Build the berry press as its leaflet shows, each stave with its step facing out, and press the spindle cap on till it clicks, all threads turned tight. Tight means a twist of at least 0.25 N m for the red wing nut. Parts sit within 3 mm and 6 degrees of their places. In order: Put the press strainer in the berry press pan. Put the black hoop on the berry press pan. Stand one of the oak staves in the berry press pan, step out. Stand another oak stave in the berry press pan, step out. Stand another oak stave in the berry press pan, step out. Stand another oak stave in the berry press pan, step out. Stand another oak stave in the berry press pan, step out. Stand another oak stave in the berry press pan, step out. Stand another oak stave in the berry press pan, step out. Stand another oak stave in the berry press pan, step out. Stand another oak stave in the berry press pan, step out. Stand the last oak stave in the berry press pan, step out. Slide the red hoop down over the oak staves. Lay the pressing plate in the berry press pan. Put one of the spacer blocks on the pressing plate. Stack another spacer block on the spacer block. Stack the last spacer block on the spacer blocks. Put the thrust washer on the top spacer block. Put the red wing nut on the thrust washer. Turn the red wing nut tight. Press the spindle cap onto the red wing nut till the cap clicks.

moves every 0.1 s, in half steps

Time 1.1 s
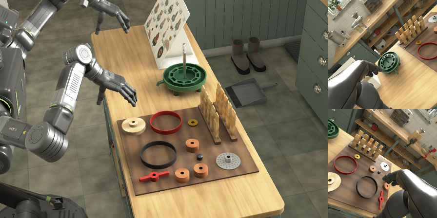C538 R448778609500600500600500507096t515488623i521606624m504606625r487607622l472604602e404758535 L438767711500600500400500493096t515512623i521394624m504394625r487393622l472396602e374756767

R497498499 L497498499
R497494499 L497492499
R497482499e501494502 L495482499e510500496
R495468499e500484504 L495468499e513494494
R495454499501500497500e499472505 L495456499501500497500e514484492
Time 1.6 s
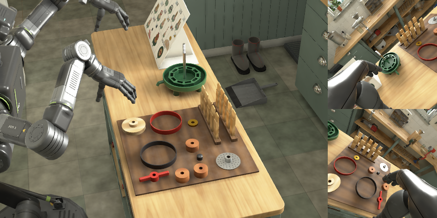C538 R447773609500600500600500507096t515488623i521606624m504606625r487607622l472604602e404756536 L438763711500600500400500493096t515512623i521394624m504394625r487393622l472396602e376755767

R495448499e496464505 L497446499e513474490
R497440499e495456508 L496440498e512466488
R499450498e494456506 L497450499e506464491
R500454500e494456506 L500454500e505464492
R499450498e493456504 L500450500e505462492
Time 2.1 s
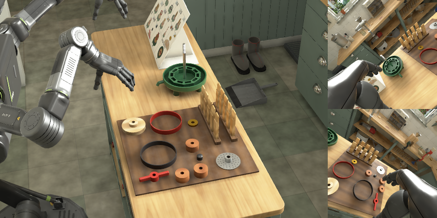C538 R447760609501600500600499507096t515488623i521606624m504606625r487607622l472604602e403746537 L437750711501600500400501493096t515512623i521394624m504394625r487393622l472396602e378747764

R499452498500500500500e495458503 L499452498e505464492
R499456498e495458503 L499456498e503464493
R497458499e497458502 L499458498e503466493
R497454499e498458504 L497454499500500500500e505464492
R500452500500500500500e498458504 L497454499e506464494
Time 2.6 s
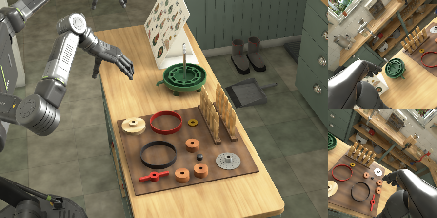C538 R447749609500600500600499507096t515488623i521606624m504606625r487607622l472604602e402735538 L438738711501600500400501493096t515512623i521394624m504394625r487393622l472396602e379738763

R500456500e498458504 L499454498e506464494
R499456498e498458501 L500456500e507466493
R497456499e498460501 L500456500501500502500e509470492
R497460499500500500500e501464502 L499460498e511474491
R497472499e500470500 L499470498e509482495
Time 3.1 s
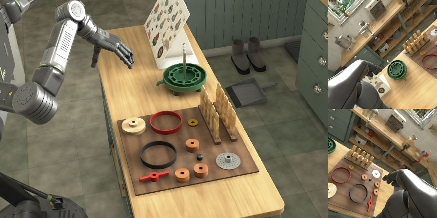C538 R448739609500600500600500507096t515488623i521606624m504606625r487607622l472604602e401725539 L438728711500600500400500493096t515512623i521394624m504394625r487393622l472396602e381730761

Re502484499 Le507496496
hold
hold
hold
R497494499
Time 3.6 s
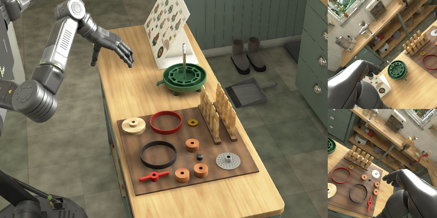C538 R448738609500600500600500507096t515488623i521606624m504606625r487607622l472604602e401723539 L438728711500600500400500493096t515512623i521394624m504394625r487393622l472396602e382729760

hold
L497496499 B501499500
B506494498
B513486496
L503498493500500500500 B522476494
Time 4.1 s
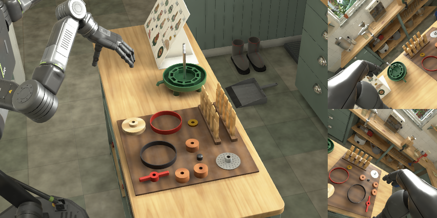C538 R450737606501600499600499506096t515488623i521606624m504606625r487607622l472604602e404723536 L441727708500600500400500494096t515512623i521394624m504394625r487393622l472396602e385729758

B530468491
B537461489
B541456488
B544452487
B545451486
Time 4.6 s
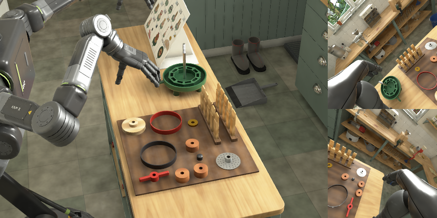C538 R472738578500600500600500502096t515488623i521606624m504606625r487607622l472604602e420723513 L467727680500600500400500498096t515512623i521394624m504394625r487393622l472396602e410729735

B544453487
B541456488
B537460489
B533465490
B526473492
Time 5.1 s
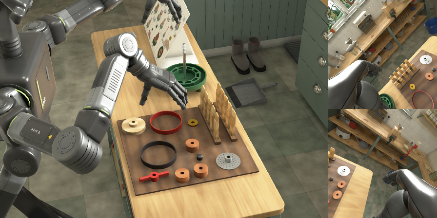C538 R490738551500600500600500498096t515488623i521606624m504606625r487607622l472604602e436723488 L490727654500600500400500503096t515512623i521394624m504394625r487393622l472396602e436729711

B518481495
B508491498
hold
hold
hold
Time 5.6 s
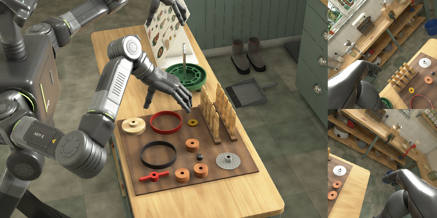C538 R492737549500600500600500497096t515488623i521606624m504606625r487607622l472604602e440723483 L492727651500600500400500503096t515512623i521394624m504394625r487393622l472396602e441729706

hold
hold
hold
hold
hold
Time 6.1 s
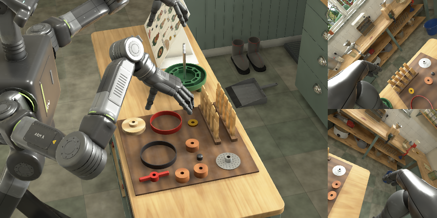C538 R493738548500600500600500497096t515488623i521606624m504606625r487607622l472604602e440723483 L494727650500600500400500503096t515512623i521394624m504394625r487393622l472396602e442729705

R494496501
hold
hold
R499482491499498498500
R497458480497494495500
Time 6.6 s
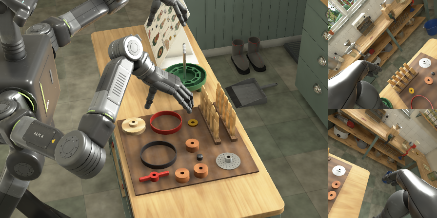C538 R493736547501600499600499498096t515488623i521606624m504606625r487607622l472604602e440723482 L493727650500600500400500503096t515512623i521394624m504394625r487393622l472396602e442729705

R495430468494492494500
R490416461493490493500
R491418463493490493500
R495432468495492491500
R497458480
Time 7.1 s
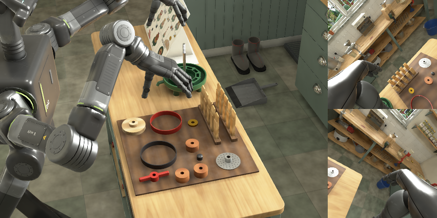C538 R492718539507600495600493506096t515488623i521606624m504606625r487607622l472604602e436716481 L493727650500600500400500503096t515512623i521394624m504394625r487393622l472396602e442729705

R498482492499498498500
R497496499
hold
hold
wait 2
R496496498
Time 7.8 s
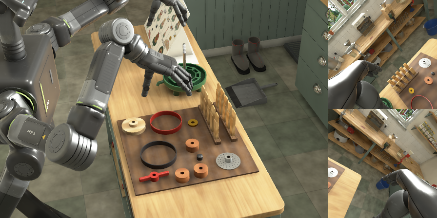C538 R492717538507600494600493506096t515488623i521606624m504606625r487607622l472604602e435715481 L493727650500600500400500503096t515512623i521394624m504394625r487393622l472396602e442729705

hold
hold
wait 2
Lr500504501
Li501500500m501500500r500524499l501512505
Li502500500m502500500r501557481l504543504
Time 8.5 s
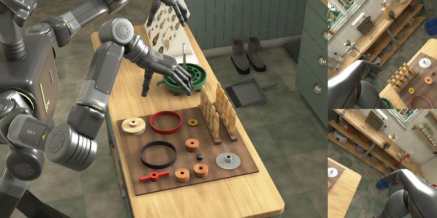C538 R492717538507600494600493506096t515488623i521606624m504606625r487607622l472604602e435715481 L493727650500600500400500503096t515512623i522395624m505394625r487411622l473404606e442729705

Li502500500r502559455l507562480
Lr503537450l505549456
Lr501510469l502521458
Lr501501490l500501477
Lr500500498l501499495
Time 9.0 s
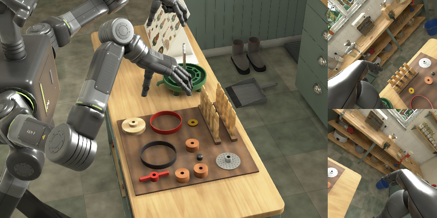C538 R492717538507600494600493506096t515488623i521606624m504606625r487607622l472604602e435715481 L493727650500600500400500503096t515512623i523394624m506394625r490461571l478461562e442729705

L502504496t500496501i501507501m500504500r500499495l501499497
L515518486497498499500t500491501i500512501m500509500e497494502
L529540475496496500500t500489501i500514501m500512500e493494507
L545568466491494501500t500487500i500512500m500512500l500500499e498506504
L555590459490492499500t500488500i500511500m500512500
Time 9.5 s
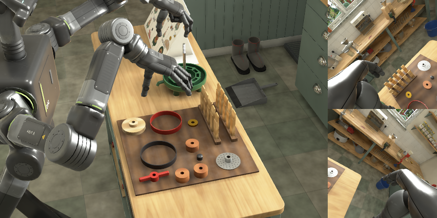C538 R492717538507600494600493506096t515488623i521606624m504606625r487607622l472604602e435715481 L499735646500600497400500501077t515500624i523410626m506406625r490460566l479461560e442729706

R497498499 L561604454490492499500t500488500i500511500m500512500
L559608450490492499500t500487500i500511500m500512500
L557608447490492499500t500488500i500511500m500512500
L554608443490492499500t500490500i500505500m500511500
L552606443489494497500t500498500i500504500m500505500
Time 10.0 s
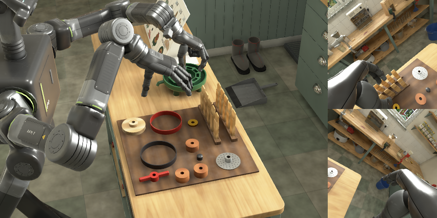C538 R492717538507600494600493506096t515488623i521606624m504606625r487607622l472604602e435715481 L514762633499599489400499494040t515481624i523427626m506425625r490460566l479461560e448742699

L551604441489494497500t500498500m500503500
L550604439491492496500t500500499
L549606438492492498500t500492499i500505499m500505499r500500499l500500499
L547604439492492498500t500498500i500501500m501501500r500500501l501500500
L547604439491492496500t500495499i500502499m500502499r500500499
